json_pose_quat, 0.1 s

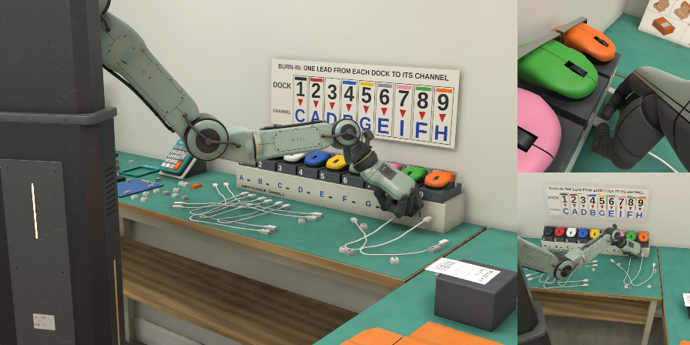R 377 -686 31, 35 -12 -93, -42 -91 -4, 1, tips 23 42 130, 24 70 131, 8 55 75, -14 52 67. Base. Camera -1298 -672 552, 95 20 -24, 21 -98 0
{"arm": {"position": [0.377, -0.686, 0.031], "rotation": [0.019, 0.958, -0.217, 0.185], "gripper": 0.001, "thumb": [0.023, 0.042, 0.130], "index": [0.024, 0.070, 0.131], "middle": [0.008, 0.055, 0.075], "ring": [-0.014, 0.052, 0.067]}, "base": [0.000, 0.000, 0.000]}

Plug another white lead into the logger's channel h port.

{"arm": {"position": [0.383, -0.688, 0.031], "rotation": [0.020, 0.958, -0.215, 0.187], "gripper": 0.000, "thumb": [0.026, 0.064, 0.117], "index": [0.029, 0.050, 0.119]}}
